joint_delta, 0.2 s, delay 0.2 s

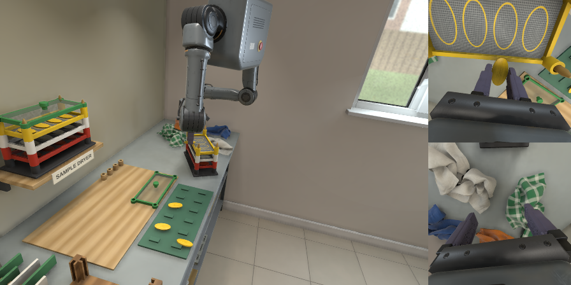R joints -13 2 -7 104 41 -91 1, 339 -260 982, 0 0 -100, 57 82 0, 94. L joints -10 15 -50 105 -30 -87 122, 191 11 967, 0 0 -100, -65 76 0, 31. Torso joints 714. Base. Camera -461 1052 1546, 39 -81 -43, -87 -48 11

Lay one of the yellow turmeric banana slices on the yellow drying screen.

R500499500500500500500500 L588390406372575488545499 B500500500
